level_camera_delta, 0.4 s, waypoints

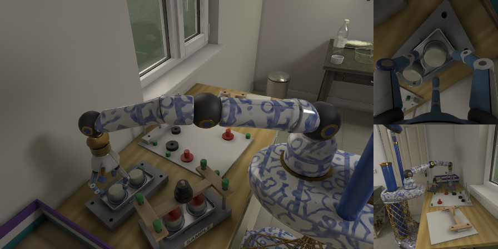R -286 639 571, 1 100 0, -95 1 33, 75, tips 0 -46 147, 40 22 146, -39 23 147. Base. Camera 744, -3 58 82, 100 5 0

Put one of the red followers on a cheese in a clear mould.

R541485535500500500474t500515500i488494500m512493500 B500500500
